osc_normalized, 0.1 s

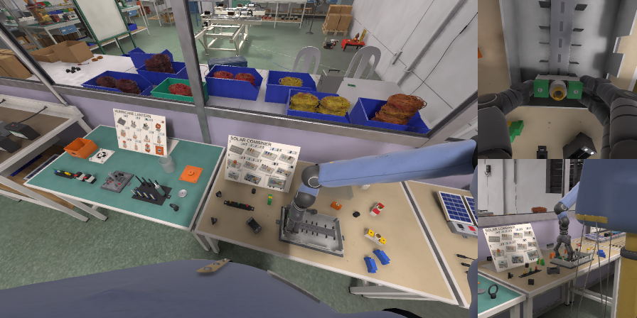R 482 -178 47, -1 -1 -100, -100 1 1, 69, tips 0 -45 176, 15 46 178, -15 46 178. Base. Camera 129 13 906, 62 16 -77, 24 -97 0

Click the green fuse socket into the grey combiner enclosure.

[0.001, 0.000, -0.003, 0.000, 0.000, 0.000, 0.29, 0.000, 0.000, 0.000, 0.000, 0.000, 0.000, 0.000, 0.000, 0.000, 0.000, 0.000, 0.000]
